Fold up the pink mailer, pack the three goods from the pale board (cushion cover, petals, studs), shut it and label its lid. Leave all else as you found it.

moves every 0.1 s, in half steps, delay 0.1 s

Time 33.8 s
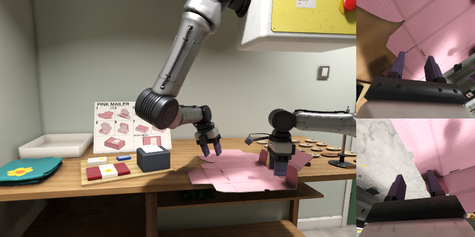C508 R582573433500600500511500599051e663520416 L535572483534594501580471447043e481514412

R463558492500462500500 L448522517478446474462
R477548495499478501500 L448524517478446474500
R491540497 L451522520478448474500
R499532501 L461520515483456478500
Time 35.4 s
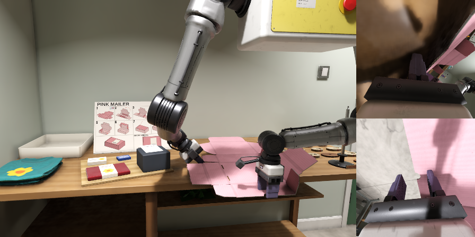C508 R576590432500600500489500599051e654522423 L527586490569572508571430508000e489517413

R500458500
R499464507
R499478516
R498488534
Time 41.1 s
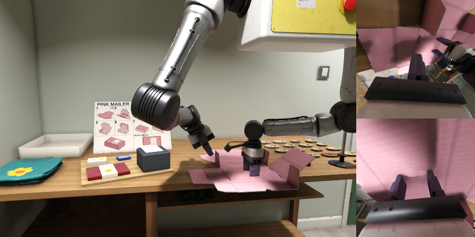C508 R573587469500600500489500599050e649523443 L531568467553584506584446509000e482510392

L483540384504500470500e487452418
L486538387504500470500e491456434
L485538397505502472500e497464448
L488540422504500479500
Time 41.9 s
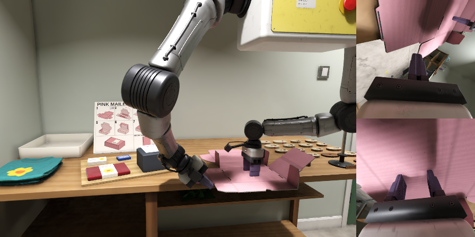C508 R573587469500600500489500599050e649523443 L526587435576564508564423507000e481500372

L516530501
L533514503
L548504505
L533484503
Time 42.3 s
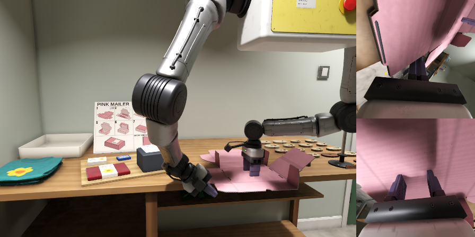C508 R573587469500600500489500599050e649523443 L531593435577564508563423506000e486504375

L507468501
L504456501
L508450500500500503500
L518448501498500517500
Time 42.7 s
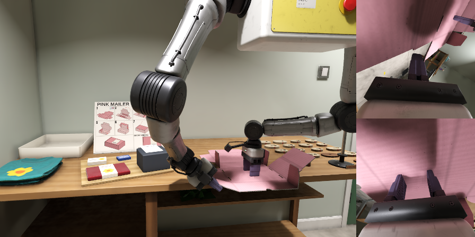C508 R573587469500600500489500599050e649523443 L535586436576564508564423507000e485503373

L531452502495500534500e508484472
L545460505495500543500e539498471
L552470506495500545500e570514473
L557484507495500548500
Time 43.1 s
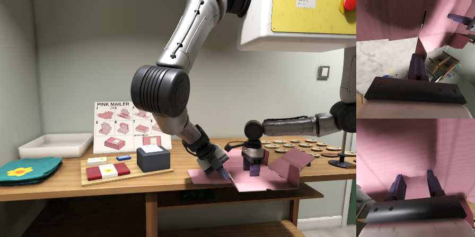C508 R573587469500600500489500599050e649523443 L542577436559580506580441508000e487500367

L557494507495500548500
L557508507495500548500
L554522507494500544500
L550542506495500528500
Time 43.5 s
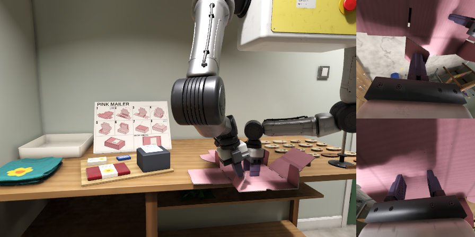C508 R573587469500600500489500599050e649523443 L553576437529596503595471510000e507505364

L540552505
L524546501
L511530500
L501514499
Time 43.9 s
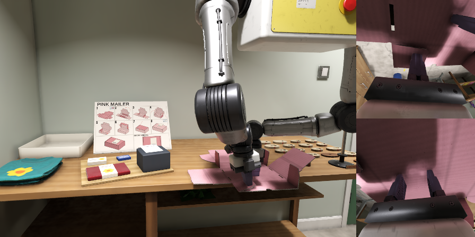C508 R573587469500600500489500599050e649523443 L561585438521598502597479510000e519509368

L499502499
L493476499500500500500
L483448498
L467430497501500493500
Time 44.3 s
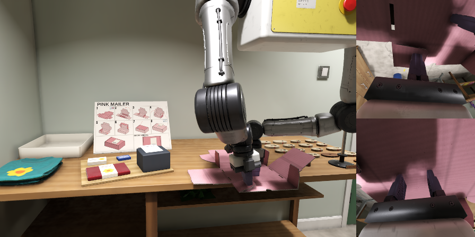C508 R573587469500600500489500599050e649523443 L560583438521598502597479510000e519509368

L452432493501500484500
L426444488502500477500
L406462482504500473500
L401486483505498472500
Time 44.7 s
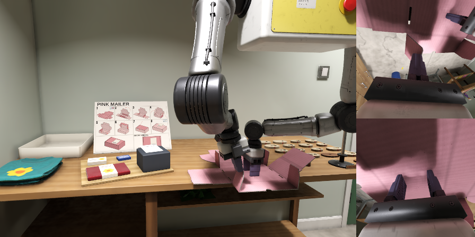C508 R573587469500600500489500599050e649523443 L551571437530596503595470510000e508504363

L411508487505496472500
L422540489505488469500
L429566490508482466500e440480514
L432584490508478466500e455494524
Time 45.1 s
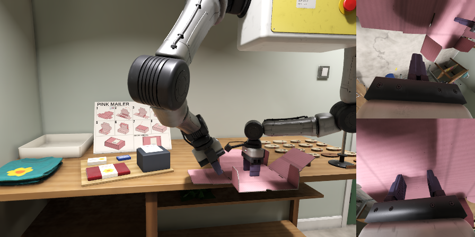C508 R573587469500600500489500599050e649523443 L531574434551586509584448514000e487495362

L432588493508478466500e475510532
L435582496508480469500e499524533
L445570497508482472500
L468542505505488483500
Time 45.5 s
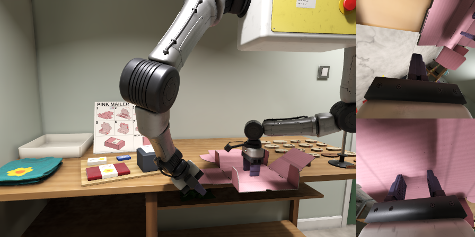C508 R573587469500600500489500599050e649523443 L517592433567571522567429521000e481497368

L486514517
L494502538
L494496550
L494472538
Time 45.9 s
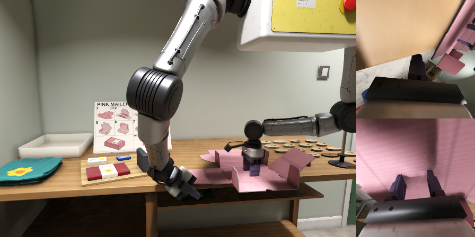C508 R573587469500600500489500599050e649523443 L514595438570567526563426523000e483501373

L496442513499502501500
L504418504496512510500
L517404511495524520500
L536400515492532528500
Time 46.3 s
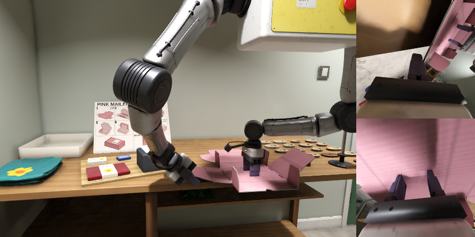C508 R573587469500600500489500599050e649523443 L515583442568571520568429520000e477497372

L553406509492532534500e469482509
L567418508494522538500e513510498
L577428510495510540500e548534493
L584444511494502538500e574554498
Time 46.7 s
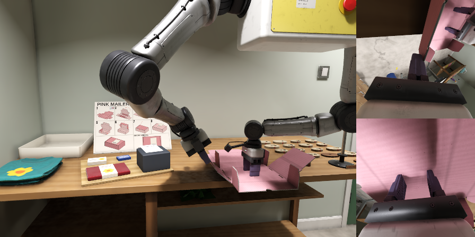C508 R573587469500600500489500599050e649523443 L526564444550586505586450509000e470493373

L587458511495500534500e592564508
L584474511498500528500e592562513
L571484507499500521500
L534490494499500513500
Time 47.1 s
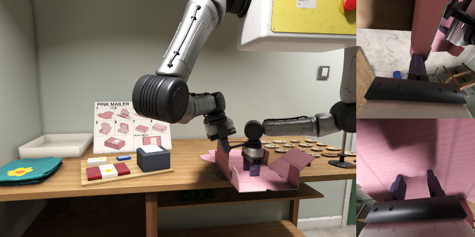C508 R573587469500600500489500599050e649523443 L541557446531595503595469509000e486504374

L497492475
L468496447500500492500
L462500436502504486540
L475506462503522497540
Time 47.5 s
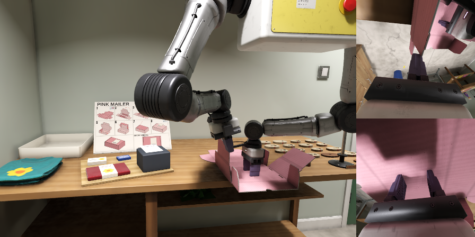C508 R573587469500600500489500599050e649523443 L543555442527596503596472510000e488503371

L496512507505542513540
L511516535506552522540
L509514534506552522540
L506508520503534514540
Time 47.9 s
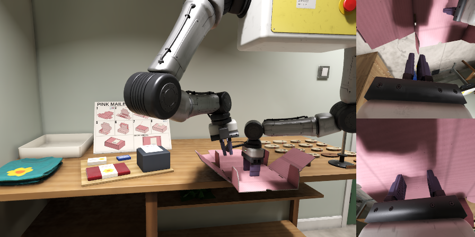C508 R573587469500600500489500599050e649523443 L542557440521598499596480481014e482502375

L502504507500514506540
L499500499500502500540
L499500499500498500537
hold
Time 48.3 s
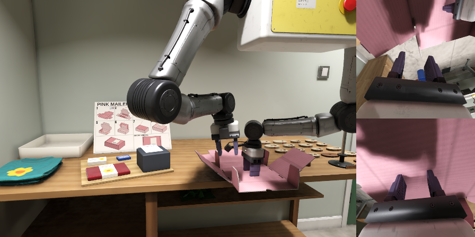C508 R573587469500600500489500599050e649523443 L542558442517599498594484470050e482506381

L500500500500500500500
hold
hold
L499500499
L499502501500504503500
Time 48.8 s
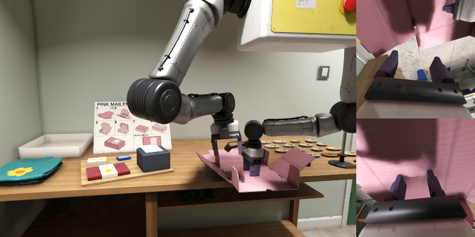C508 R573587469500600500489500599050e649523443 L542558442517599498594484471074e482506381

L502506513502522510500
L506510528506542517500
L507512537508552521500
L505512544505554521500
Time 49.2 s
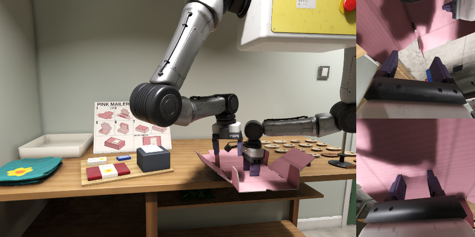C508 R573587469500600500489500599050e649523443 L543559446508600499588492452074e482508386

L502512568503556514500
L499510593502560504500
L493510606500560500500
L491508608500560500500
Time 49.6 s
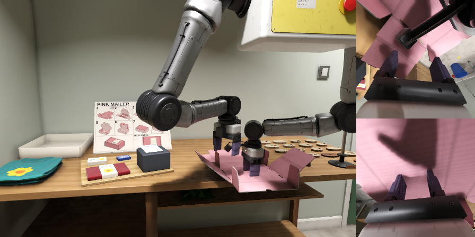C508 R573587469500600500489500599050e649523443 L544562461500600500561500421074e482514405

L490508609500560500500
L491508608500558500500
L491506594500550500500
L493504571500538500500
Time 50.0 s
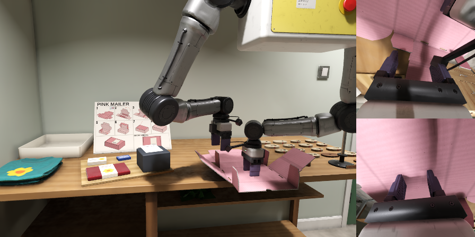C508 R573587469500600500489500599050e649523443 L542564484500600500524500403074e481514428

L497502538501522499500
L499500513501508499500
hold
L499500499
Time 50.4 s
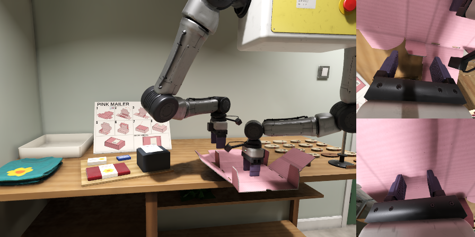C508 R573587469500600500489500599050e649523443 L542564491500600500510500401074e481512437

L499504499
L499518499
L499534499
L499548499
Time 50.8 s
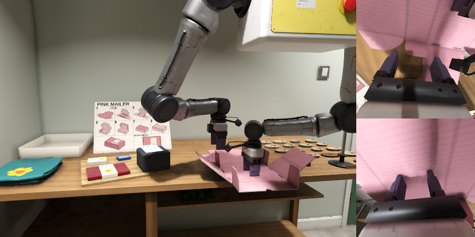C508 R573587469500600500489500599050e649523443 L542566491500600500510500401074e481513436

L500556497
L500552497
L500540497
L498520493
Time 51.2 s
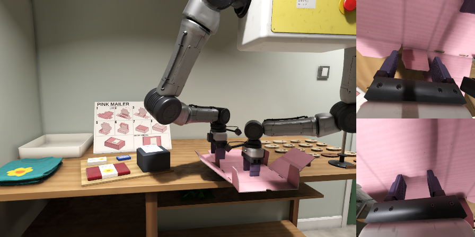C508 R573587469500600500489500599050e649523443 L542577490500600500510500401074e483514435

L500504486
L500492480
L502488477
L504484473
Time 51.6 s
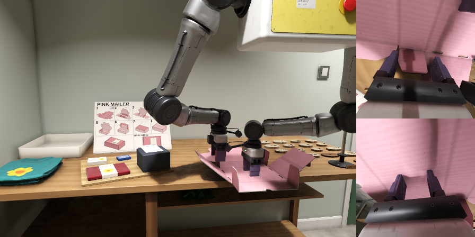C508 R573587469500600500489500599050e649523443 L542578489500600501510501401074e483514434

L506480467
L506480459
L509484453
L509488447
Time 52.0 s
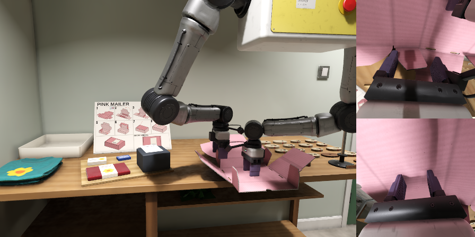C508 R573587469500600500489500599050e649523443 L543573484500600502511502401075e482514431

L510492443
L509500442
L509506442
L507512446
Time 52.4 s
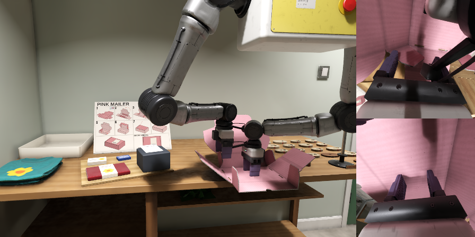C508 R573587469500600500489500599050e649523443 L545570476500600503510503401075e480514426

L505518452
L503520462
L499520475
L496508504
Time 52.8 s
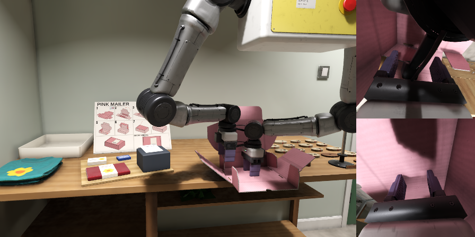C508 R573587469500600500489500599050e649523443 L546570467500600503511503401074e479513421

L492494537
L487492563
L486494567494498500506
L490484543
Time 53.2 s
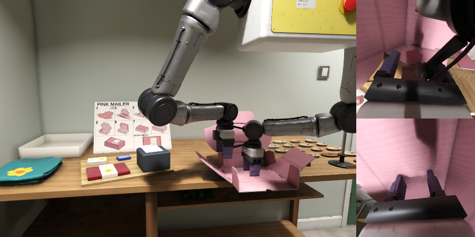C508 R573587469500600500489500599050e649523443 L545569475500600501510501401074e480514425

L496470516
L498472493
L500482486
L502492463
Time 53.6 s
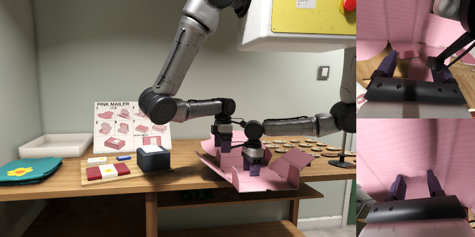C508 R573587469500600500489500599050e649523443 L544564479500600500511500401080e480513429

L504498438
L508502408
L509502389e487492424
L511502381e488490417
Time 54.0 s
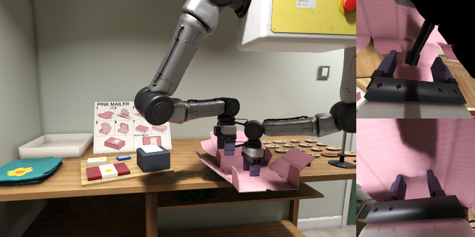C508 R573587469500600500489500599050e649523443 L546564464500600500511500401080e477513422

L510500382
L509500398
L507500421
L503502456
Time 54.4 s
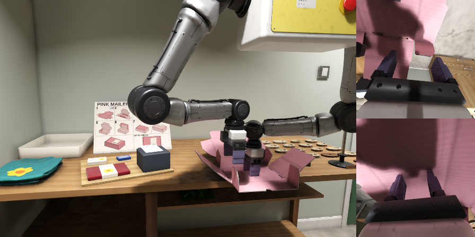C508 R573587469500600500489500599050e649523443 L547564442500600500511500401080e475510406

hold
hold
hold
L497518500
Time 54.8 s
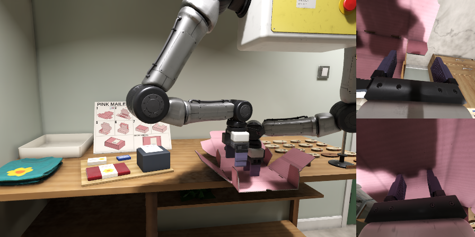C508 R573587469500600500489500599050e649523443 L548564438500600500511500401080e475509403

L497536500
L499550499
L499554499
L499550499
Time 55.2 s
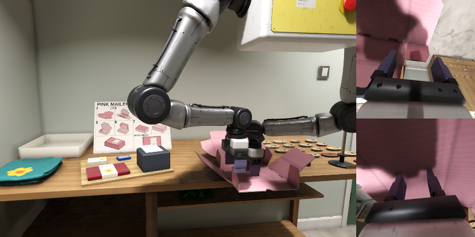C508 R573587469500600500489500599050e649523443 L548570438500600500511500401080e475510403

L497540500
L497522506
L496506513
L496492518
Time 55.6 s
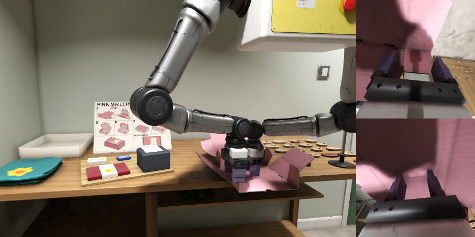C508 R573587469500600500489500599050e649523443 L547579439500600500511500401080e477511403

L498486520
L498480526
L498478531
L497476538
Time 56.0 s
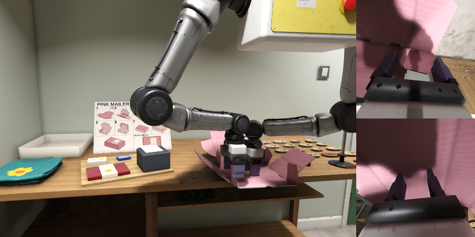C508 R573587469500600500489500599051e649523443 L547575442500600499511499401081e477511405

L497478541
L497480547503500500500
L496486551
L496494557
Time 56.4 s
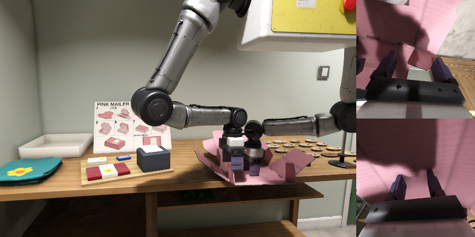C508 R573587469500600500490500599050e649523443 L547571449500600498511498401082e477512410

L494504561
L493514557
L491522550
L494528536
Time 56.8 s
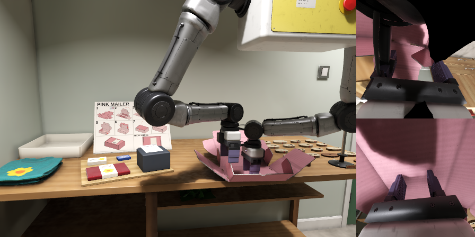C508 R573587469500600500490500599050e649523443 L547568459500600496511496401081e478513416

R501512496500498500486 L493532524
R503490497
R504462496
R506422494e521496509
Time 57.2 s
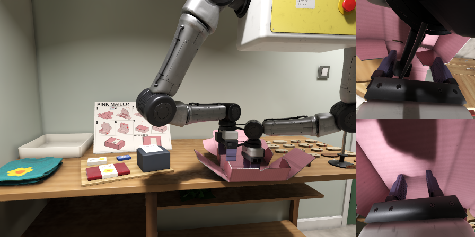C508 R573586469500600500489500599042e649523443 L546569464500600496511496401080e479513420

R510400490
R511412480
R510438460
R514464428
